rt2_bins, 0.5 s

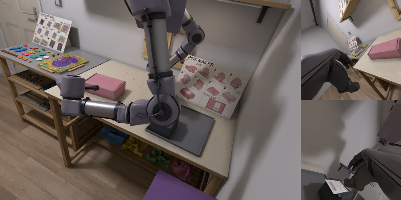R -95 -91 171, -32 73 -61, -24 56 79, 31, tips 15 24 124, 23 70 125, 5 70 125, -11 40 66, -27 38 60. L 329 136 217, 25 -35 -91, -53 73 -42, 52, tips 15 -14 125, 23 -80 126, 5 -81 126, -11 -40 66, -27 -38 60. Base. Camera -35 774 676, 2 -83 -56, -99 -11 12

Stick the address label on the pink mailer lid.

0 117 144 65 156 141 122 174 128 128 128 128 128 128 128 128 128 128 128 128 128 128 128 128 128 128 128 128 128 118 128 128 128 128 128 128 128 128 128 128 128 128 128 128 128 128 128 128
